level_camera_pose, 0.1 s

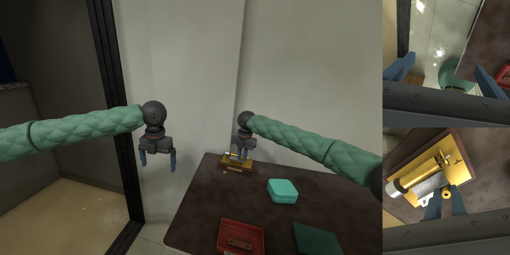R 262 499 761, 0 100 0, 74 0 -67, 17. L -126 395 546, 0 100 0, 96 0 -28, 110. Camera 1329, 0 40 92, 100 0 0
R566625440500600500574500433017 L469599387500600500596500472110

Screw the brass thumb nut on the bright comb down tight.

R565625440500600500535500406007 L468599387
